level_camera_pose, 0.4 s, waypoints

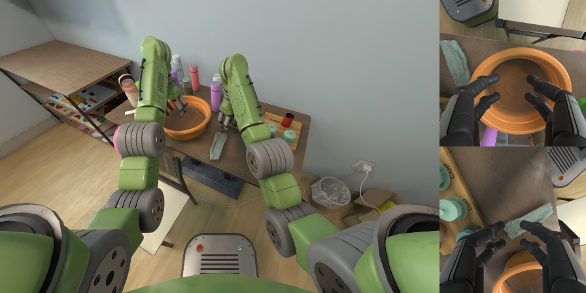R 47 485 488, 0 100 0, -70 0 -71, 25, tips 19 -21 147, 18 20 146, -18 20 147, -18 -20 146. L -208 455 538, 0 100 0, -94 0 35, 45, tips 18 30 147, 18 -30 147, -18 -30 147, -18 30 147. Base. Head 0 53. Camera 1385, 0 80 60, 100 0 0
R512621372500600500430500429025t500500500i500500500m500500500r500500500 L448614384500600500406500535045t500500500i500500500m500500500r500500500 B500500500 E500500

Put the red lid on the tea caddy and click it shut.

R512621372500600500430500429024 L448614385500600500406500535044m500499500 B495501513
